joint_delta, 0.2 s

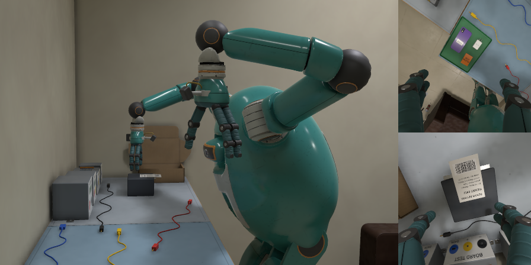R joints 86 110 -83 104 104 -69 -65, 394 -514 881, -1 0 -100, 22 98 0, 109, tips 0 -63 146, 12 62 147, -12 62 147. L joints 97 136 -60 120 -59 100 -46, 265 471 1091, 0 0 -100, 50 -87 0, 126, tips 0 75 145, 12 -74 147, -12 -74 147. Torso joints 427. Base. Camera 450 1436 1224, -16 -98 -10, -99 16 1

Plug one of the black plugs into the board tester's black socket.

R494481508439514488618493t500498500i500497500m500497500 B500500500
